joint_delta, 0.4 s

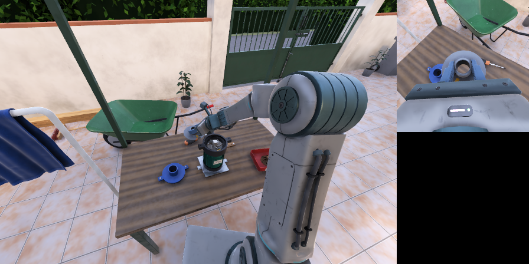R joints 1 20 18 116 73 30 68, 560 249 259, 35 66 -66, 89 -46 2, 40. Torso joints 472. Base. Head 7 42. Camera 6 160 750, 73 9 -67, 12 -99 0

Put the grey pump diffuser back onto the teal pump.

R588444461575524566431490 B500500500 E499500
